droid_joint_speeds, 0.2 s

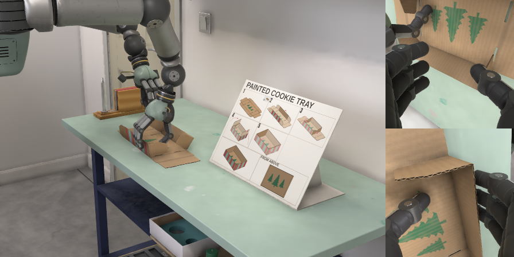R joints 91 6 -126 72 -61 31 -15, 487 -55 30, -35 4 -94, -93 12 35, 47, tips 0 -32 144, 23 32 147, 0 32 147, -23 33 147. L joints 72 41 -85 91 -56 10 50, 558 71 109, 2 -58 -81, -2 81 -58, 48, tips 0 34 145, 23 -32 147, 0 -32 147, -23 -32 147. Torso joints 724. Base. Camera -144 -1538 628, 44 84 -32, 88 -47 0

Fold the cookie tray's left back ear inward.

[0.00, 0.00, 0.00, -0.01, 0.00, 0.00, -0.01, 0.49, 0.000, 0.000, 0.000, 0.000, 0.000, 0.000, 0.000, 0.000, 0.000, 0.000, 0.000, 0.000, -0.06, 0.39, 0.00, 0.91, -0.20, -0.54, 0.41, 0.62, 0.000, 0.000, 0.000, 0.000, 0.000, 0.000, 0.000, 0.000, 0.000, 0.000, 0.000, 0.000, 0.001, 0.000, 0.000, 0.00]
